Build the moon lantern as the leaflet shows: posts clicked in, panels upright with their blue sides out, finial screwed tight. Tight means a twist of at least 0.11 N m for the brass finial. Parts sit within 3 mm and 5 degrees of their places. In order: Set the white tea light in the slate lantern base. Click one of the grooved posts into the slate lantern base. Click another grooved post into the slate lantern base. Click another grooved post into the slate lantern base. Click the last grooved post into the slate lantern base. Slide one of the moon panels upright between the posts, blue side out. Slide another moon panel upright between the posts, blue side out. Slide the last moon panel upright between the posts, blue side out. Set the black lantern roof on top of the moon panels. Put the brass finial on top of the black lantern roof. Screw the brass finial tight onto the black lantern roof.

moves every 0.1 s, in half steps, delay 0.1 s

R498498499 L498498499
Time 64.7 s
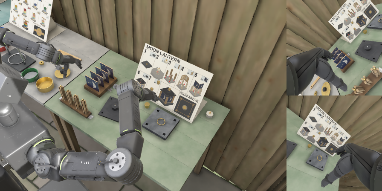C549 R503725437499600500570501571080t513490603i518589604m503590605r489590602l476588586e488685344 L413736498500600500430499428080t513510603i518411604m503410605r489410602l476412586e323685503

hold
Ri501500500r500491501l500498501
Rm501500500r500464495l502480506 L499500497
Ri502500500m502500500r502446473l505455497
Rr502457456l506449473
Rl503468461
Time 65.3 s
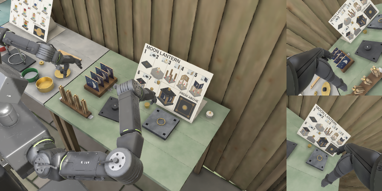C549 R503725437499600500570501571080t513490603i519589604m505590605r490542587l479554589e488685344 L413736498500600500430499428080t513510603i518411604m503410605r489410602l476412586e324685503

Rl502490471
Rl500500486
Rr500500496
Rr500500498l500500498 L492500506
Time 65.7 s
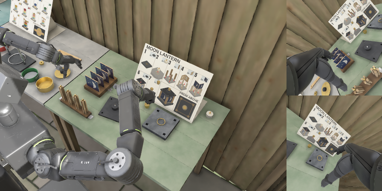C549 R503725437499600500570501571080t513489603i520589604m505590605r491533559l482533552e488685344 L413736498500600500430499428080t513510603i518411604m503410605r489410602l476412586e324685503

Rr500500498l500500499 L482504515
Rr500500499 L468508531
L455512546
L444516559
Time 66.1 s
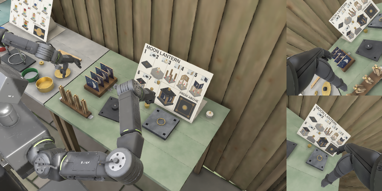C549 R503725437499600500570501571080t513489603i520589604m505590605r491533557l482533551e488685344 L410737501500600499430499428080t513510603i518411604m503410605r489410602l476412586e318690503

Rr500501499 L435518569
L435518569
R499500497 L441518562502500501500
L454514548
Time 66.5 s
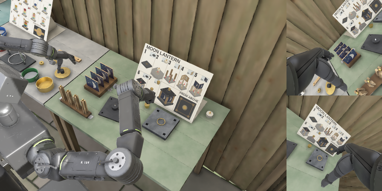C549 R503725437499600500570501571080t513489603i520589604m505590605r491534556l482533551e488685344 L399740512500600499430499428080t513510603i518411604m503410605r489410602l476412586e306702501

L465510535
L478506520
L489502509
hold
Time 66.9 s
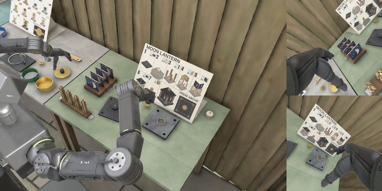C549 R503725437499600500570501571080t513489603i520589604m505590605r491534555l482533551e488685344 L394742519500600500430500428080t513510603i518411604m503410605r489410602l476412586e302707499

hold
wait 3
L499496497
hold
hold
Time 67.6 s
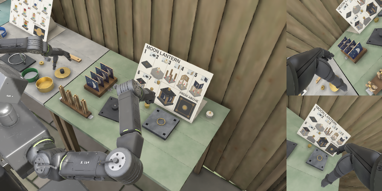C549 R503725437499600500570501571080t513489603i520589604m505590605r491534555l482533551e488685344 L394742519500600500430500428080t513510603i518411604m503410605r489410602l476412586e302707499

hold
L499498497
R494500500503502505500
R483500507510504514500
R469502517518510529500e502504501
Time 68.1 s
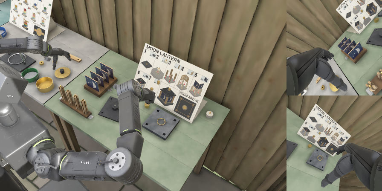C549 R502725438497600501571501571080t513489603i520589604m505590605r491534555l482533551e488686344 L394742519500600500430500428080t513510603i518411604m503410605r489410602l476412586e302707499

R451500528528516548500e503506499
R437492538536524567500e503506499
R423480546543532586500e504512495
R419460553548542607500e504514495
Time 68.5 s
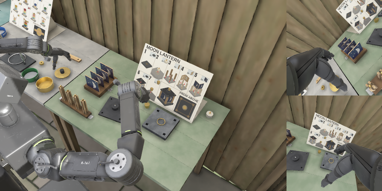C549 R489723446459587526577518561080t513489603i520589604m505590605r491534555l482533551e488687344 L394742519500600500430500428080t513510603i518411604m503410605r489410602l476412586e302707499

R421438558552552627500e506518496
R435410560551560648500e507520492
R460386556549568667500e507522492
R498370550545574684500e506524489
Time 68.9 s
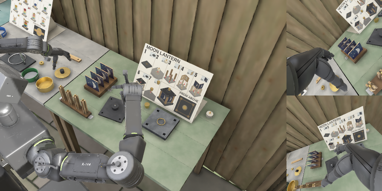C549 R478709457427531561565558548080t513489603i520589604m505590605r491534555l482533551e489689343 L394742519500600500430500428080t513510603i518411604m503410605r489410602l476412586e302707499

R544368538540578699500e506526487
R591380524534580712500
R633406507532580722500
R664448488530578730500
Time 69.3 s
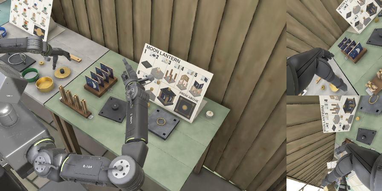C549 R492685463482449584491586550080t513489603i520589604m505590605r491534555l482533551e490693341 L394742519500600500430500428080t513510603i518411604m503410605r489410602l476412586e302707499

R680496468531578732500
R677548450532578730500
R657594437534578725500
R622628427532580716500
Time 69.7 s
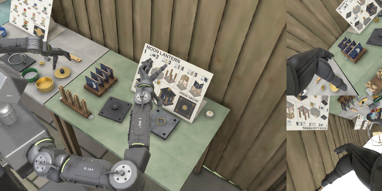C549 R525691456578482560442517580080t513489603i520589604m505590605r491534555l482533551e490697338 L394742519500600500430500428080t513510603i518411604m503410605r489410602l476412586e302707499

R583646423528580704500
R541652423523580687500
R507648424516578670500
R483636427508578651500
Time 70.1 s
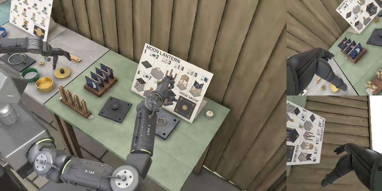C549 R535719443567569527501463593080t513489603i520589604m505590605r491534555l482533551e491701336 L394742519500600500430500428080t513510603i518411604m503410605r489410602l476412586e302707499

R469618430499574628500
R463598435488566604500
R464576444484554579500
R469554456483542556500
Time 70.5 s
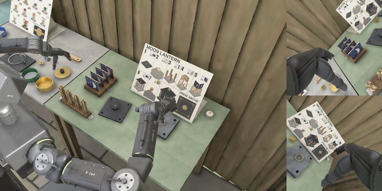C549 R528738431516598507556485582080t513489603i520589604m505590605r491534555l482533551e491703335 L394742519500600500430500428080t513510603i518411604m503410605r489410602l476412586e302707499

R477534469487528538500
R486518480491516520500
hold
hold
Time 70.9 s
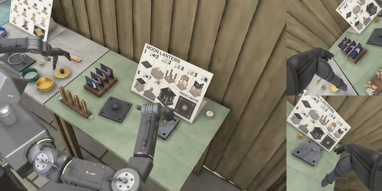C549 R525742427500600500567500574080t513489603i520589604m505590605r491534555l482533551e491703336 L394742519500600500430500428080t513510603i518411604m503410605r489410602l476412586e302707499

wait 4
R497498497
hold
hold
hold
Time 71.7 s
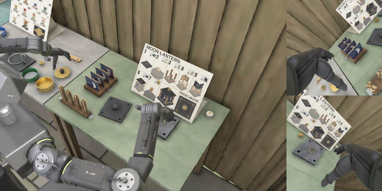C549 R525742426500600500567500574080t513489603i520589604m505590605r491534555l482533551e491703336 L394742519500600500430500428080t513510603i518411604m503410605r489410602l476412586e302707499

B500499501
B503494508
B509483520
B516471534
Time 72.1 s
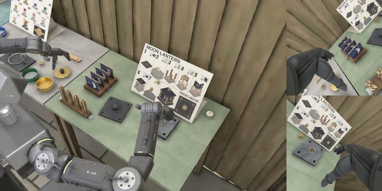C549 R527742431501600500564500577080t513489603i520589604m505590605r491534555l482533551e496703338 L392742518500600500433500426080t513510603i518411604m503410605r489410602l476412586e302707496

B521460547
B526452557
B529447563
B531446565
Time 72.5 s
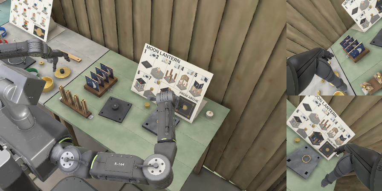C549 R542743452500600500550500587080t513489603i520589604m505590605r491534555l482533551e523703353 L394742514500600500447500415080t513510603i518411604m503410605r489410602l476412586e307706479

B530447564
B528451560
B524457551
B518467540
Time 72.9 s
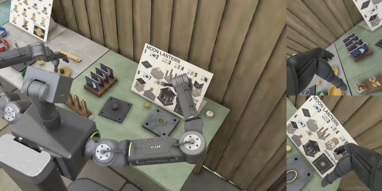C549 R551743472500600500536500593080t513489603i520589604m505590605r491534555l482533551e551703375 L395742512499600500460500408080t513510603i518411604m503410605r489410602l476412586e315707461

B511478526
L491500497501500498500 B505490512
hold
hold
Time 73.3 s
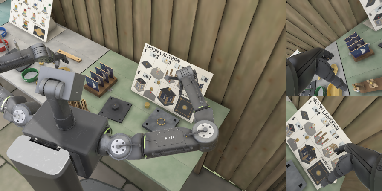C549 R552742479500600500531500595080t513489603i520589604m505590605r491534555l482533551e557703382 L395742510500600500465500406080t513510603i518411604m503410605r489410602l476412586e318707455

hold
hold
hold
hold
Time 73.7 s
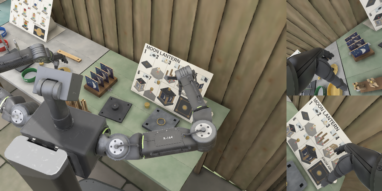C549 R552743479500600500531500595080t513489603i520589604m505590605r491534555l482533551e557703382 L395742511500600500465500406080t513510603i518411604m503410605r489410602l476412586e318707456

hold
hold
hold
hold
R513500486t500505501i500492501m500495500
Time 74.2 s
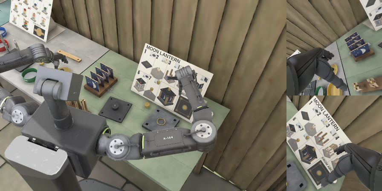C549 R552742479500600500531500595080t513490603i520589604m505589605r491534555l482533551e557703382 L395742511500600500465500406080t513510603i518411604m503410605r489410602l476412586e318707456

R527498469500498500500t500510501i500487501m500489500
R550498445t500511501i500486501m500488500
R567500428500496500500t500513500i500490500m500488500
R584506414500496500500t500506500i500496500m500495500
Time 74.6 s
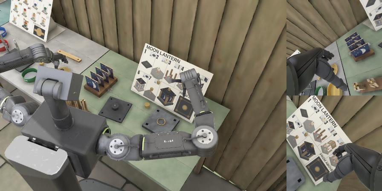C549 R559742472500600500530500595061t513502605i520574606m505577605r491534555l482533551e558707374 L395742511500600500465500406080t513510603i518411604m503410605r489410602l476412586e318707456

R595514414500496500500t500505500i500497500m500495500
R602532425500496500500t500505500l501500499
R604554442500494500500t501516499i500493500m500492499r500500498l501500498
R596578471t500502500i500499500m500499500r500499500l501500500
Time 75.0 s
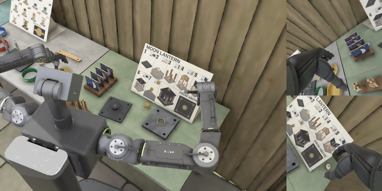C549 R576747459500600500527500596047t513511604i520570606m505571605r491534555l482533550e557713363 L395742510500600500465500406080t513510603i518411604m503410605r489410602l476412586e318707456

R584596501500496500500m500499500
R568606531m500502500r500500501l500500501
R553610550501498498500e509490579
R542612563
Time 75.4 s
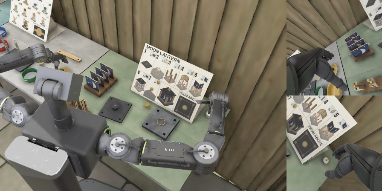C549 R589765462499600500525500597049t513509605i520570606m505571605r491534556l482533550e558714370 L395742511500600500465500406080t513510603i518411604m503410605r489410602l476412586e318707456

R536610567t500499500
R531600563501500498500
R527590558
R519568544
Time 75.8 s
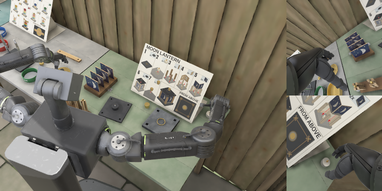C549 R595782472499600499525501597050t513508605i520570606m505571605r491534556l482533550e558716387 L395742511500600500465500406080t513510603i518411604m503410605r489410602l476412586e318707456

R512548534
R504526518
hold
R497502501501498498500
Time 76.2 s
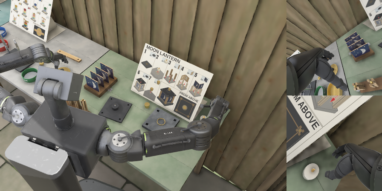C549 R597789477499600500525500597050t513508605i520570606m505571605r491534556l482533550e557720394 L395742511500600500465500406080t513510603i518411604m503410605r489410602l476412586e318707456

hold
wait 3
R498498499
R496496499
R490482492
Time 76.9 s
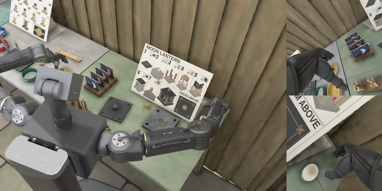C549 R597789477500600500524500597050t513508605i520570606m505571605r491534556l482533550e557720394 L395742511500600500465500406080t513510603i518411604m503410605r489410602l476412586e318707456

R480468485
R464478469
R449502457500502500500
R448516459
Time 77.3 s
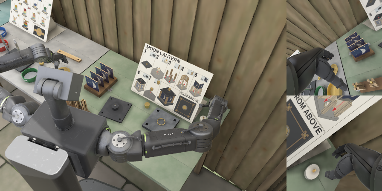C549 R593786474500600500524500597050t513508605i520570606m505571605r491534556l482533550e558717386 L395742511500600500465500406080t513510603i518411604m503410605r489410602l476412586e318707456

R458518469
R474510483
hold
R495500496
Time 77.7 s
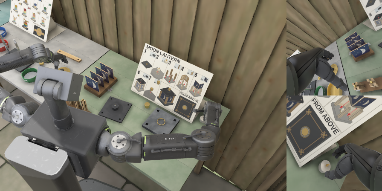C549 R587789469500600500525500597050t513508605i520570606m505571605r491534556l482533550e558717381 L395742511500600500465500406080t513510603i518411604m503410605r489410602l476412586e318707456

hold
hold
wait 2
R499516497
R499532497
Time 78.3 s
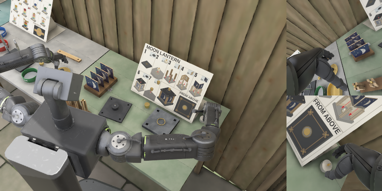C549 R587789469500600500525500597050t513508605i520570606m505571605r491534556l482533550e558717381 L395742511500600500465500406080t513510603i518411604m503410605r489410602l476412586e318707456

R499542497
R501538498
R501524498
R499512497
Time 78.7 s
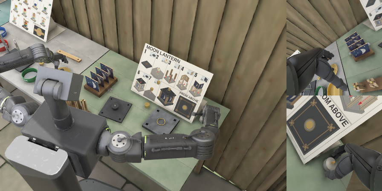C549 R587796469500600500525500597050t513508605i520570606m505571605r491534556l482533550e558719384 L395742511500600500465500406080t513510603i518411604m503410605r489410602l476412586e318707456

hold
Rt500503500i500498500m500498501
Rt500505500i500496500m500495501
Ri500496500m500495500
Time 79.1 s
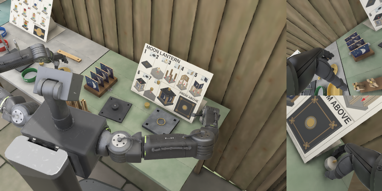C549 R587797469500600500525500597046t513510605i520568606m505569606r491534556l482533550e558720384 L395742511500600500465500406080t513510603i518411604m503410605r489410602l476412586e318707456

Rt500504500i500495500m500495500
Rt500504500i500495500m500494500
Rt500504500i500494500m500495500
Rt500504500i500494500m500494500
